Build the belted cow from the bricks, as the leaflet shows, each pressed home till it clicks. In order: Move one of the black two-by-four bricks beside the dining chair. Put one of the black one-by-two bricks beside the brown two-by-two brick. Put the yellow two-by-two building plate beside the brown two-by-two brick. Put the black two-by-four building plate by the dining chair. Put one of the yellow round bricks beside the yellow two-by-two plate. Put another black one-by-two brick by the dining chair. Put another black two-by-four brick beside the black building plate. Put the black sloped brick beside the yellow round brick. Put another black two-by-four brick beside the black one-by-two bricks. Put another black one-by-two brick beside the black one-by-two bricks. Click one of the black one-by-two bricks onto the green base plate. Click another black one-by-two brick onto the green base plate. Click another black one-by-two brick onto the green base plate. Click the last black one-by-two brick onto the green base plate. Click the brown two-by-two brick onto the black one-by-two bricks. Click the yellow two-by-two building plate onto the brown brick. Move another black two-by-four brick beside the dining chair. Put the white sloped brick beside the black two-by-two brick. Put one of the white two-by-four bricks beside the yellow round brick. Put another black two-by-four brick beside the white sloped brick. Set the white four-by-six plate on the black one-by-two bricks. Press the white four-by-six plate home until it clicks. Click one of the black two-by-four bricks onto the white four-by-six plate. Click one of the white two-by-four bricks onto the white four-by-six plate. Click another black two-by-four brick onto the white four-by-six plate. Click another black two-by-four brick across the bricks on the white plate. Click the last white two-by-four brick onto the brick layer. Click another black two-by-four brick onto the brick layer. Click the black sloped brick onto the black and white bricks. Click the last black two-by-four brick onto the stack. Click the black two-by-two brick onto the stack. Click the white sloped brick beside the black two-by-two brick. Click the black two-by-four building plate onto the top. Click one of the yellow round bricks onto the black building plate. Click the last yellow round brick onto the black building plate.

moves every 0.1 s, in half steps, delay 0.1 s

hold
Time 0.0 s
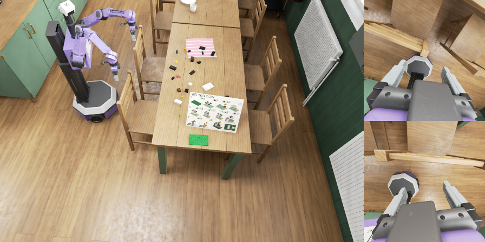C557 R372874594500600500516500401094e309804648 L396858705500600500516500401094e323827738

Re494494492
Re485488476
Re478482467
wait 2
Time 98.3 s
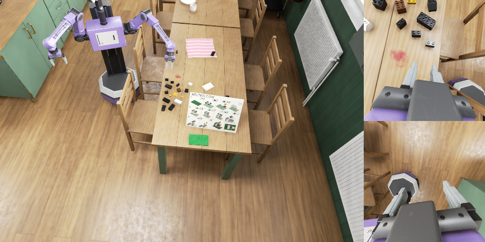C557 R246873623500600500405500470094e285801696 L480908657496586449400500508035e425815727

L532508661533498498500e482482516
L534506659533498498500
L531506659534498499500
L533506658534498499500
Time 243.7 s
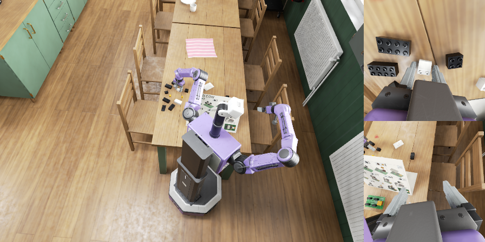C557 R660839499485576563597500522094e655793381 L504921603500600500584500446043e542816547

L530430477497496502500
L558430454494492505500
L589452432489490506500e582458439
L605474417486488508500e594470435
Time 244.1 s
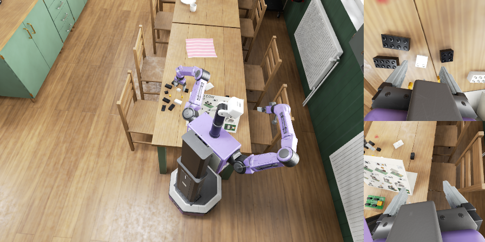C557 R660839499485576563597500522094e655793381 L509911599499600499585500448083e550808540

L616492409483486508500e596482431
L620500406483486508500e592486429
L621502405483484508500e585490427
L620504406483484508500e577494426
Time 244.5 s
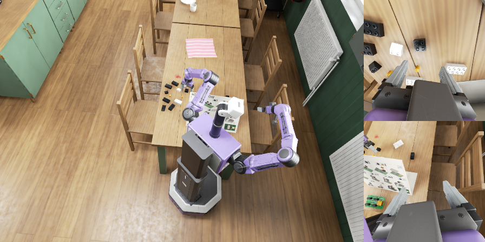C557 R660840499485576563597500522094e655793381 L527909586495599491589500454083e564805529

L604510418485486506500e561500437
L581518435488490504500e545504454
L551516457491494502500
hold
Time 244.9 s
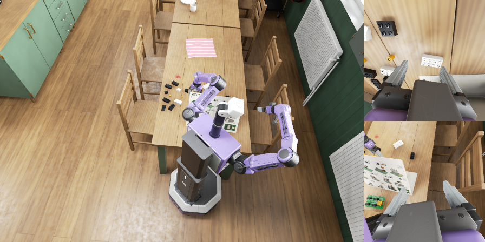C557 R660840499485576563597500522094e655793381 L541910575492598484592501460083e572805522

hold
L503502498
hold
hold
L503514500
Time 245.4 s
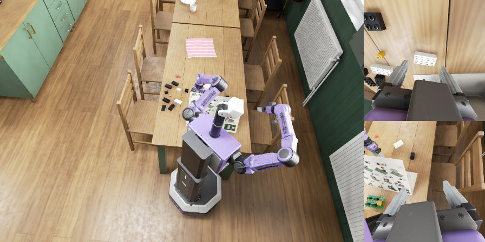C557 R660839499485576563597500522094e655793381 L544911572492598482592500461083e573806520

L503526500500498500495
L501536502
L500540500
L500540500
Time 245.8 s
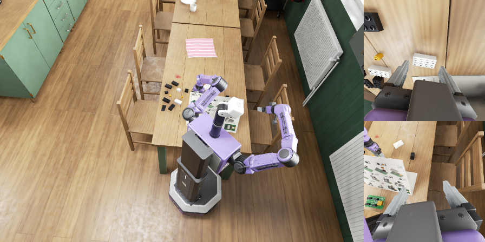C557 R660839499485576563597500522094e655793381 L544915572493598482592500462078e573808523

L499536498
L499526498
L500514500
hold
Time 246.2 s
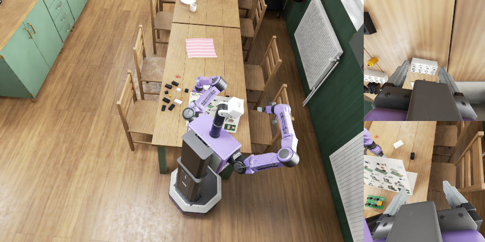C557 R660839499485576563597500522094e655793381 L544920572493598482593500462078e573810525

hold
L500500500500500500460
L500500500500500500460
L500500500500500500460
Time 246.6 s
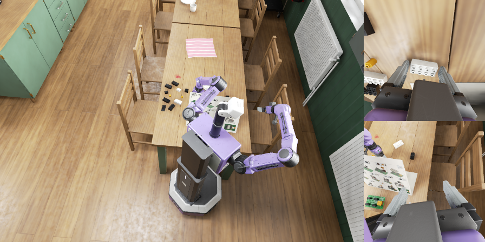C557 R660839499485576563597500522094e655793381 L544921572493598482593500462070e573810525

L500500500500500500490
L500496500500500500490
L498476501500500500490
L492456503500502500500e500480483
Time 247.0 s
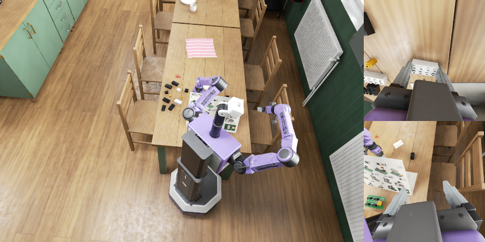C557 R660839499485576563597500522094e655793381 L544920572493598482593500462062e573810525

L468448511500510500500e490478490
L442456519500520500500e480484507
L428482524498524501500
L431506524500522500500
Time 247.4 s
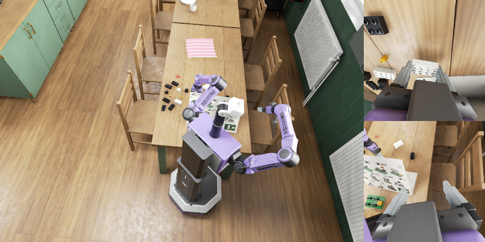C557 R660839498485576563597500522094e655793381 L539913574492598482590500457062e572807524

L449524518500516500500
L467532512501510502500
L482536506501506502500
L491536502
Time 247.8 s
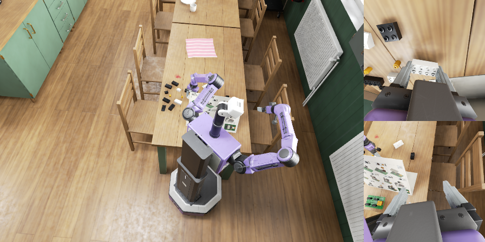C557 R660839499485576563597500522094e655793381 L531917577490598483586500449062e568809529

L496528501500502500500
hold
hold
hold
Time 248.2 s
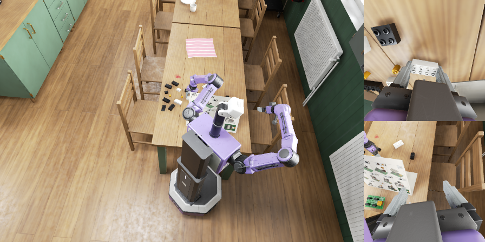C557 R660839499485576563597500522094e655793381 L531921577490598483585500448062e567811532

hold
hold
hold
L500500500500500500513
hold
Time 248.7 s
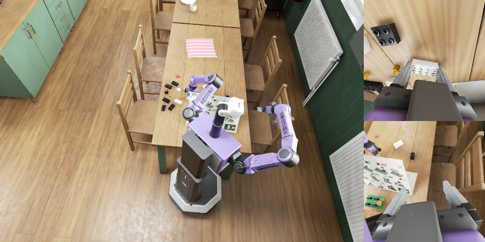C557 R660839499485576563597500522094e655793381 L531921577490598483585500448075e567811532

hold
hold
L500494500
L500470500
L507442502500502500508e507474470
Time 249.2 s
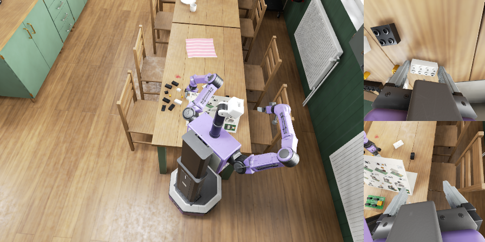C557 R660839499485576563597500522094e655793381 L531920577490598483585500448075e567811532

L538428504502514499500e519466451
L575432504505526496500e531468437
L612454506506538495500
L633476508506546495500
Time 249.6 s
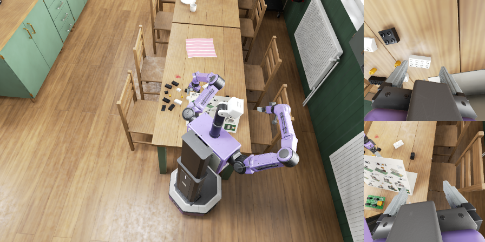C557 R660839499485576563597500522094e655793381 L537910577490598485581500441083e569807526

L644492510505550494500
L647500510507552492500
L649504509506552491500e522500469
L650504508506552491500e514500479
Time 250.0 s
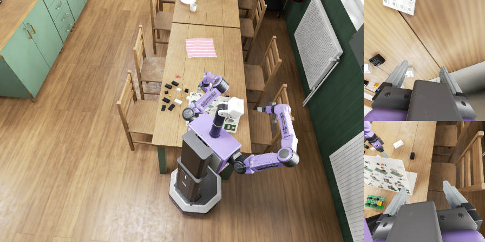C557 R660839499485576563597500522094e655793381 L562909579490599492560500420083e576805516

L652504507506552491500e504498492
L652502509504550489500
L652502509504550489500
L652502509503550488500
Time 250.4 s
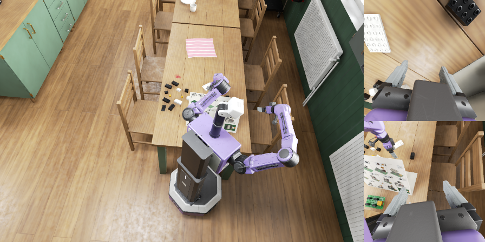C557 R660839499485576563597500522094e655793381 L582909580492600497539500408083e577805514

L652502507502552489500
L649504506502550489500
L629510506503544490500
L604516505501536492500
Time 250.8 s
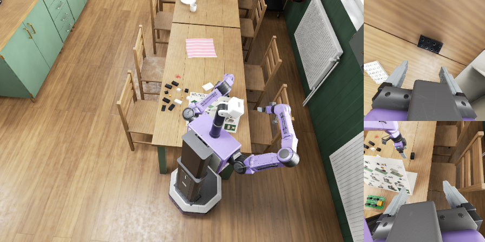C557 R660839499485576563597500522094e655793381 L608910581498600499510500400083e580811516

L565516504e514532509
hold
hold
hold
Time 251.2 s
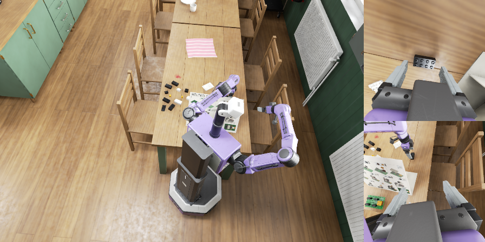C557 R660839499485576563597500522094e655793381 L616912582500600500500500400083e582815518

hold
L499514498
L497526500500500500495
L497536500
L498538501
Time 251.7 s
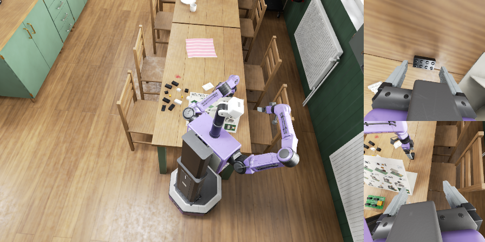C557 R660839499485576563597500522094e655793381 L616913582500600500500500400078e582816518

L500538500
L500536500
L500526500
hold
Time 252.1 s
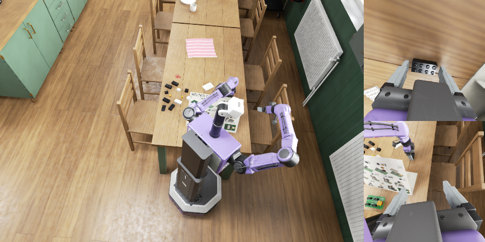C557 R660839499485576563597500522094e655793381 L616919582500600500500500400078e583819519

hold
hold
L499500498502500499460
L499500498500500500460
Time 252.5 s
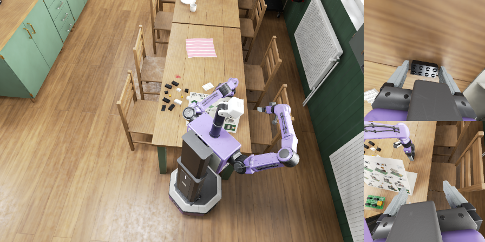C557 R660839499485576563597500522094e655793381 L616921582500600500500500400078e583820520

L500500500500500500460
L500500500500500500490
L498494501500500500490
L496470501500500500490
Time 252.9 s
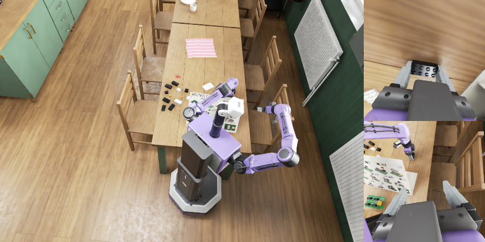C557 R660839499485576563597500522094e655793381 L616921582500600500500500400062e583820520

L486444501500498500500
L448436504500492500500e481446482
L406446505500486500500e471438484
L370466507500482500500e463438490
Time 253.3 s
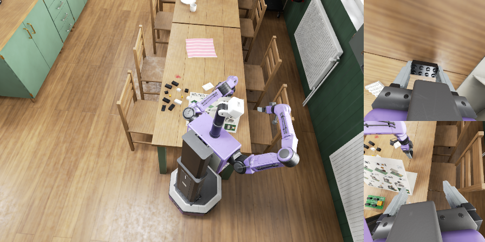C557 R660839499485576563597500522094e655793381 L612914582500600500502500400062e582815518

L353482510500480500500e457444502
L346490510500478500500e454452509
L343494510498478501500
L343496510498478501500
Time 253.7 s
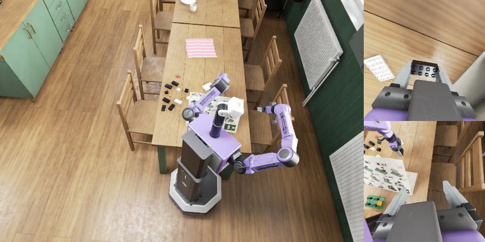C557 R660839499485576563597500522094e655793381 L590911584501600501513500401062e576806518

L342496508498478501500
L344498509500478500500
L344498509501478502500e444476529
L344498509501478502500e444482529
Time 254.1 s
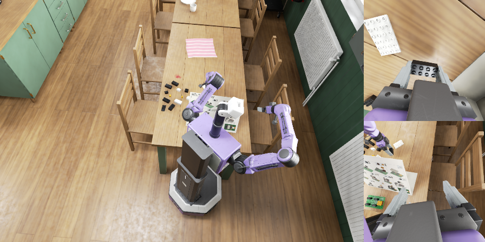C557 R660839499485576563597500522094e655793381 L563910586501600500526500403062e564799523

L343496510500478503500e444486532
L342496508498476501500e438490534
L343496510498476501500
L343498510500476500500
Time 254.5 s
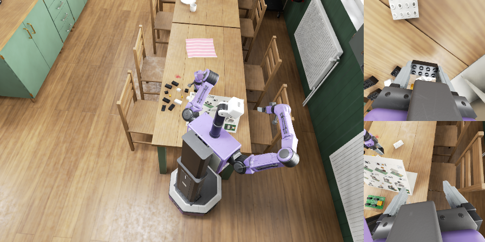C557 R660840499485576563597500522094e655793381 L539909587501600500537500407062e555797528

L344498509501478502500
L343496510501478502500
L347498509501478502500e429510535
L359504508500480500500
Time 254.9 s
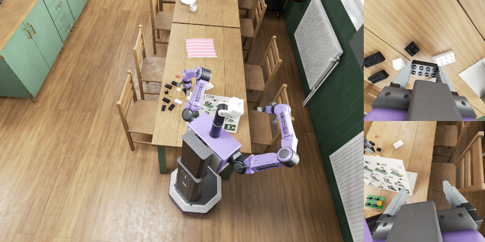C557 R660839499485576563597500522094e655793381 L515909589501600500548500413062e542797534

L380512507501484502500
L414522504501488502500
L445532503
L470540500
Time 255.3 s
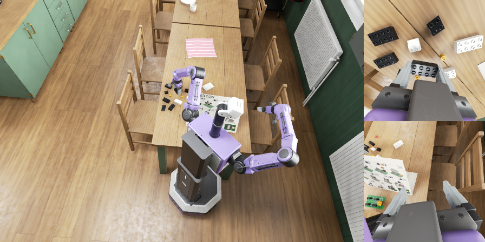C557 R660839499485576563597500522094e655793381 L499911590500600500555500416062e535800538

L486544501500498500500
L494546499
L497546500
L500532500
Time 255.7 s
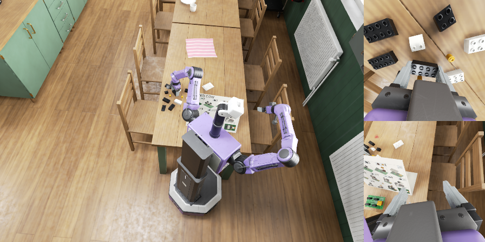C557 R660839499485576563597500522094e655793381 L497918590500600500556500417062e532803541

L500518500
hold
hold
hold
L500500500
